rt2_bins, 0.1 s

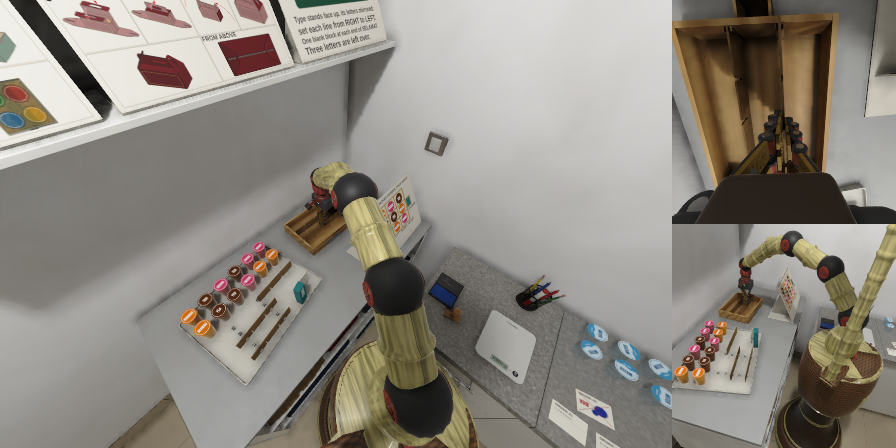R 788 -14 897, 1 -1 -100, -88 -47 0, 2. Base. Camera 56 167 1748, 62 -21 -76, -32 -95 0

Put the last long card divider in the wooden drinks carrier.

0 128 128 123 129 129 128 255 128 128 128
